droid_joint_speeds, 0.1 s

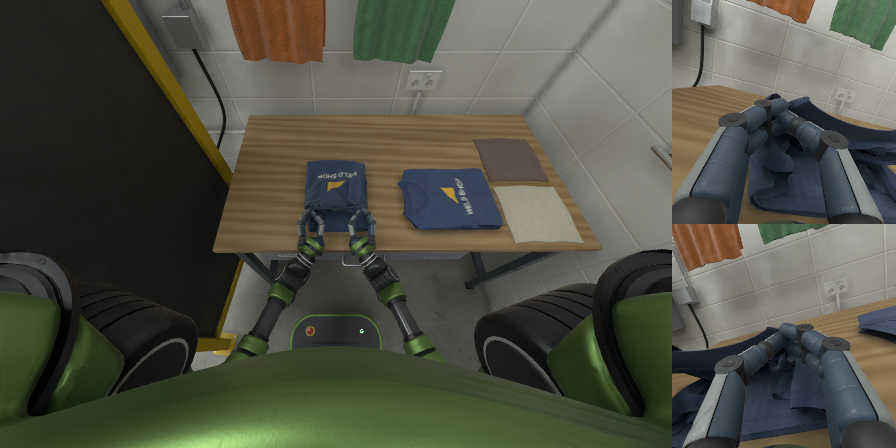R joints -17 -23 97 142 -40 -53, 495 -88 882, 97 0 23, 5 -98 -17, 0, tips 0 -6 144, 12 4 146, -12 8 146. L joints -19 -23 97 144 -39 -55, 494 85 882, 97 0 23, -4 -99 17, 0, tips 0 0 143, 12 -4 147, -12 -1 143. Torso joints 563. Base. Head 0 62. Camera 95 0 1550, 47 0 -88, 0 -100 0

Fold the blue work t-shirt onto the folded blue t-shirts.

[-0.09, -0.09, -0.07, 0.18, -0.09, -0.27, 1.00, 0.000, 0.000, 0.000, 0.000, 0.000, 0.000, 0.000, 0.000, 0.000, -0.10, -0.09, -0.07, 0.22, -0.08, -0.26, 1.00, 0.000, 0.000, 0.000, 0.000, 0.000, 0.000, 0.000, 0.000, 0.000, 0.000, 0.000, 0.000, 0.00, 0.00, 0.00]
